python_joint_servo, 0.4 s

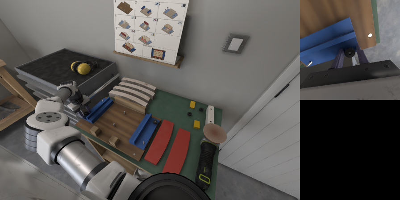R joints -86 97 121 51 64 71 -36, 538 607 46, 0 0 -100, -98 21 0, 38. Torso joints 666. Base. Head 22 45. Camera 245 31 660, 66 27 -71, 37 -93 0
arm.servo_j([-1.493, 1.690, 2.116, 0.886, 1.110, 1.241, -0.637])
arm.gripper.move(0.038)
torso.move(0.666)
base.move(0.000, 0.000, 0.000)
head.move(0.384, 0.784)

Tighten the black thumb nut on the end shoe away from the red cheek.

arm.servo_j([-1.476, 1.721, 2.194, 0.891, 1.030, 1.205, -1.507])
head.move(0.382, 0.784)
